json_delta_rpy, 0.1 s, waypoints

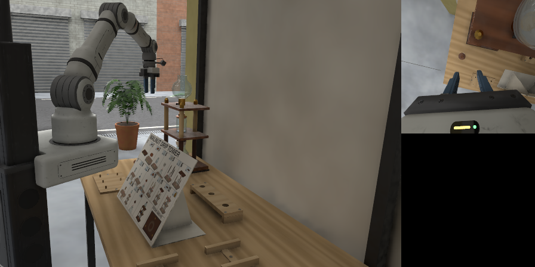R 658 240 1123, 0 -1 -100, -13 -99 1, 42. Base. Camera -578 -984 1293, 79 57 -22, 59 -81 3

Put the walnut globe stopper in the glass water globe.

{"arm": {"position": {"x": -17.7, "y": 24.2, "z": -100.0}, "rotation": {"roll": 0.3, "pitch": -0.1, "yaw": 1.6}}, "base": {"forward": -0.3, "left": 0.0, "turn_left": 0.0}}
